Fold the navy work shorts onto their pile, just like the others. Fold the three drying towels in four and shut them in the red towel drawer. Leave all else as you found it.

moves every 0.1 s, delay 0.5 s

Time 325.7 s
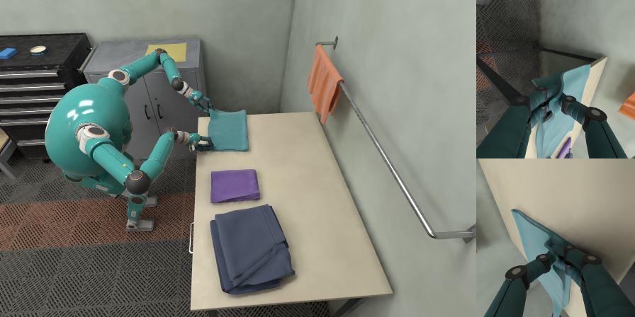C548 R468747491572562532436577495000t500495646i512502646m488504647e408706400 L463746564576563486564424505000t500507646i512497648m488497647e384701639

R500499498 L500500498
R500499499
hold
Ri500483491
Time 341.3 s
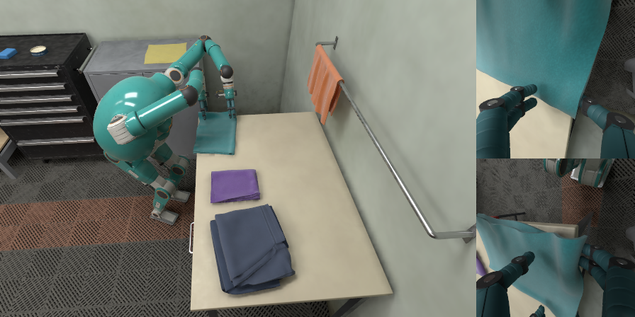C548 R455746553514588455493546588063t500460646i512540647m488539647e445681506 L493747557511590459492542590054t500537646i512465647m488465646e452684646

R500498500t500505500i500495500m500495500 Lt500495500i500505500m500505500
Rt500506500i500495500m500495500 Lt500495500i500505500m500505500
R500499501t500506500i500495500m500495500 L500499500t500495500i500506500m500505500
R500499501t500506500i500494500m500495500 L500499501t500495500i500505500m500505500
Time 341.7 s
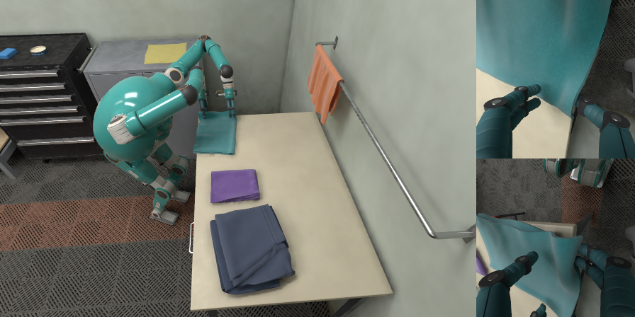C548 R455745554514588455493546588052t500466646i512535647m488534647e445680507 L493746556511590459492542590043t500531646i512471647m488471647e453684646

R499499502t500506500m500495500 Lt500495500i500506500m500505500
R499499503t500506500i500494500m500495500 L500499502t500495500i500506500m500505500
R500499503t500506500i500494500m500495500 L500499503t500495500i500506500m500505500
R500499503t500506500i500494500m500495500 L500499503t500495500i500506500m500505500
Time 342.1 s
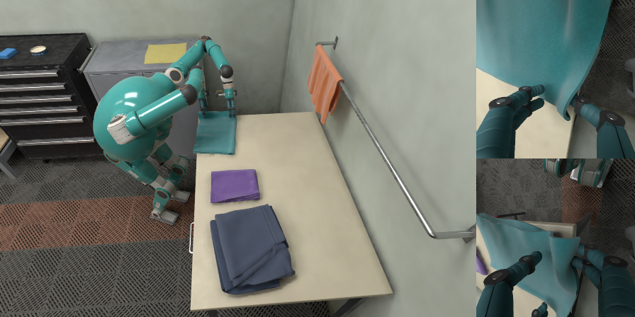C548 R455745554514588455493546588040t500472646i512531647m488529647e445680507 L493746556511590459492542590031t500525646i512477647m488476646e453685646

R500499503t500506500i500494500m500495500 L499500503t500495500i500506500m500505500
R500499503t500506500i500494500m500495500 L499500503t500495500i500506500m500505500
R500499503t500506500i500494500m500494500 L500500503t500495500i500506500m500505500
R500499502t500506500i500494500m500494500 L500499502t500495500i500506500m500505500
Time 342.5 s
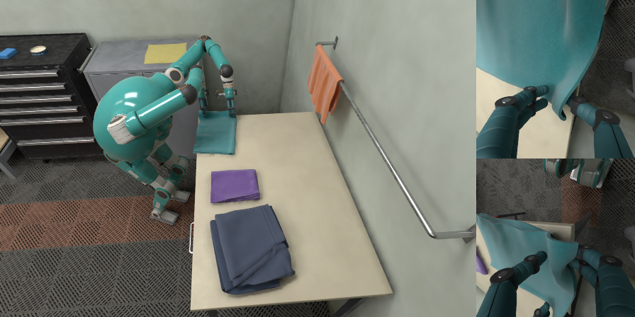C548 R455744555514588455493546588025t500481646i512523647m488522647e444680508 L493745557511590459492542590017t500518646i512484647m488483646e452684646

R499499502t500506500i500494500m500494500 L500499502t500495500i500506500m500505500
Rt500506500i500494500m500494500 Lt500494499i500507499m500506499
Rt500507499i500493499m500494499 Lt500493499i500508498m500507499
Rt500508499i500492499m500493499 Lt500498499i500508498m500507499
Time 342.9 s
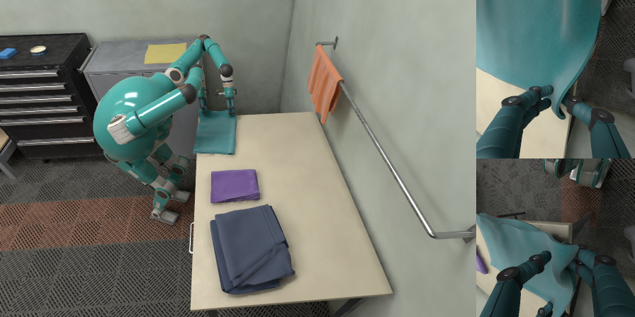C548 R455744557514588455493546588013t500487646i512517647m488517647e443680509 L493745558511590459492542590007t500513646i512490647m488488647e451683647

Rt500503498i500492499m500492499 Li500504498m500507499
Ri500496498 Lm500508498
Ri500497498m500491499 Lt500492497i500507497m500506497
Rm500491498 Lt500483493i500514494m500512494
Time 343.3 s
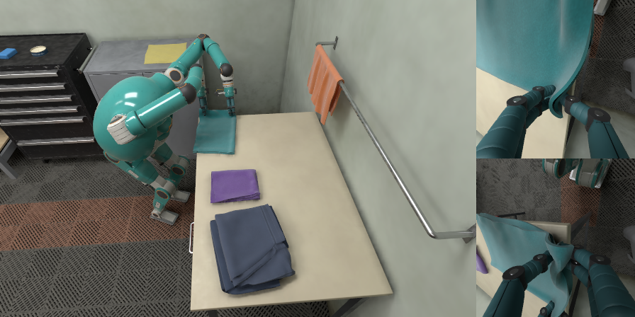C548 R454744557514588455493546588005t500491648i512513648m488512648e443680510 L493745558511590459492542590003t500512647i512493649m488491648e450682647

Rt500509497i500493498m500493497 Lt500475487i500520490m500518490
Rt500518492i500486495m500488494 Lt500473485i500522488m500520489
R500499499t500526486i500480491m500481490 L500499500
R500493497502500500500t500527485i500479490m500479489e501490493 L500493497502500500500i500522489
R500486494505500500500t500527485e505487486 L500486493504500500500
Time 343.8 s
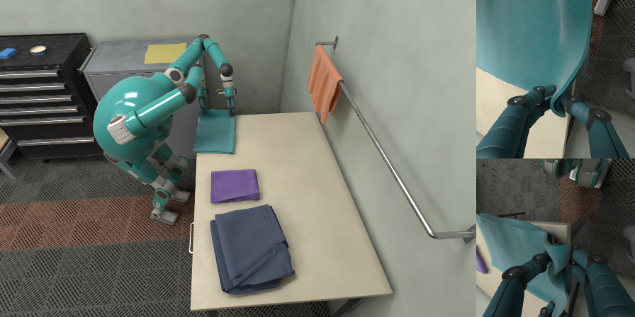C548 R454744557514588455493546588005t500488647i512512648m488509649e443680510 L493745558511590459492542590002t500513647i512494648m488493648e450682647

R500479489507500500500e509485475 L499480488506500500500
R500476485508500500500e510483468 L499476484508500501500
R500476482510500500500 L500476480509500501500
R500478480511501500500 L500478477510500501500
R500480477512501500500 L499480475511500501500
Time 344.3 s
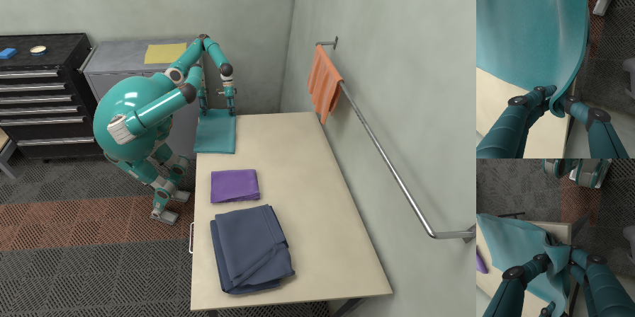C548 R454742556514589457493545589002t500490647i512509647m488508648e444677507 L493743557511591460493541591001t500512646i512494648m488493647e453684646

R500481475513500500500 L498482473512500501500
R499485474513500501500 L499485471512500500500
R499489473513500501500e504502472 L499489470512500500500e530494446
R499494472514500500500e502504447 L499494469513500501500e522485448
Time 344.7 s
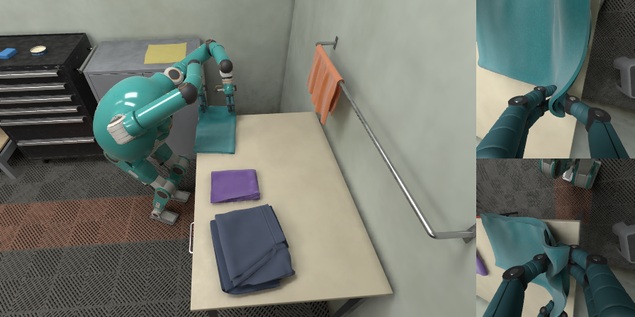C548 R454731549515595471493530595001t500490647i512509647m488508648e449671491 L493732549510596473492528596000t500512646i512495648m488494647e468691636

R500497471515500500500e499507442 L499498468513500501500e517478448
R499498470515500501500e496512442 L499499467513500500500e511475449
R499499471514501501500 L499499467513500500500e506474450
R499501471514501500500t500525486 L499500468512500501500e501473450
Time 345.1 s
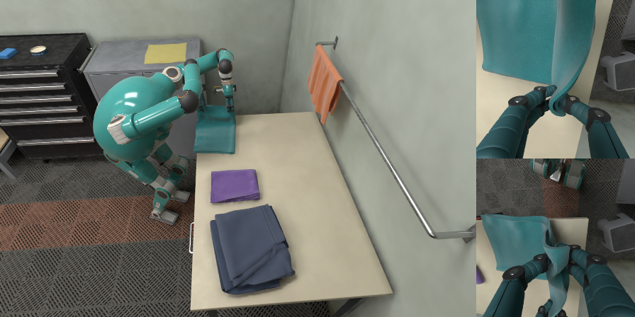C548 R454725540515598487493514599001t500491646i512510648m488508648e452669471 L492726539509599488492513599000t500512647i512495648m488494647e484691614

R499502471513500500500 L499502468512500501500e497474450
R499506472512500500500 L499506468511500500500e494478451
R500510473512500500500 L499510468510500500500e492484450
R499513474512500500500 L499513470510500500500m500518491e489487452
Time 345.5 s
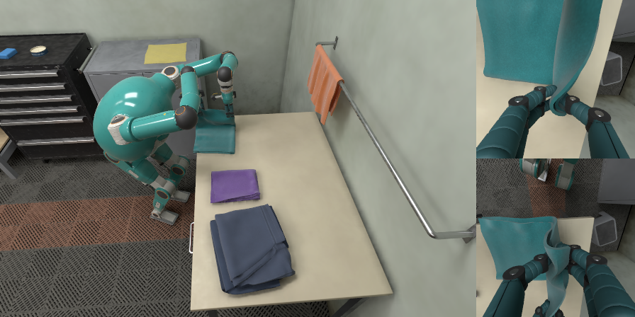C548 R454723528515598509493492599001t500491646i512510648m488509648e450674446 L492725526508599507492493599000t500512647i512495648m488494647e489681592

R499515474511500500500 L499514471510500500500e488493452
R499516475511500500500 L499516472509501500500e486496453
R499517476511500500500 L499518473509501500500e486504455
R499519477510500500500 L500519475509500500500e487514455
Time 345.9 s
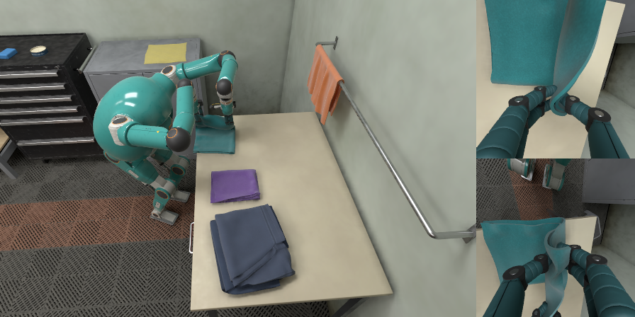C548 R453725516516595528493473596001t500492646i512510648m488509648e443683424 L492727513507597525492476597000t500512647i512495647m488494646e487672570

R500520478510500500500 L499521476509500501500e484515458
R500520481509500500500 L499521478507500501500e482513460
R499518484508500500500 L500518481506500500500e483515465
R500514488506500500500 L500514486505500500500
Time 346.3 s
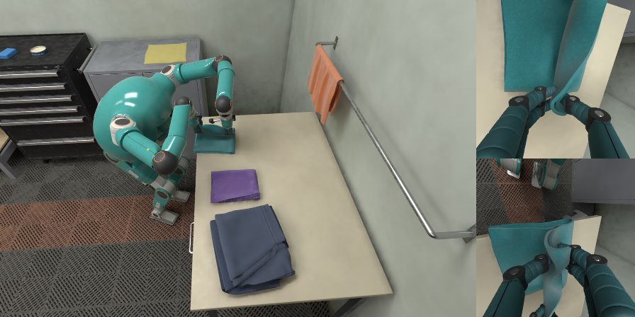C548 R453732506516589543493457590000t500492646i512510648m488509648e430694406 L492733501507592539492462592000t500512647i512495647m488495646e481671549

R500510491504501500500 L500511490503500500500
R500506495
L500502499500501499500
hold
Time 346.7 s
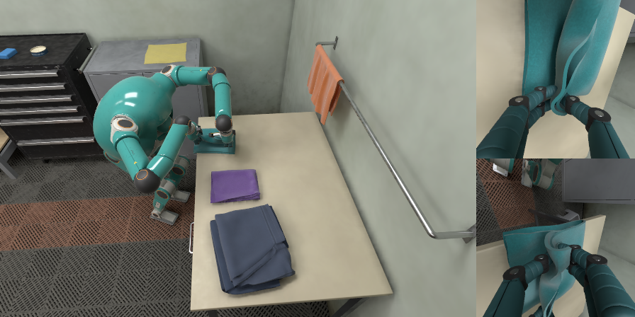C548 R453740497516582555493445583000t500493645i512511648m488510648e414702395 L491741491506587550493451587000t500512647i512496647m488495646e474678532

hold
R501500499495500500500t500523487 L500499499496500500500i500520489
R501500498490500499500t500515491i500485492m500485492 L500499498492500500500t500481490i500512493m500511494
R501499498488500499500t500500497i500498496m500499496 L501499498490500499500t500496496i500497498m500497499
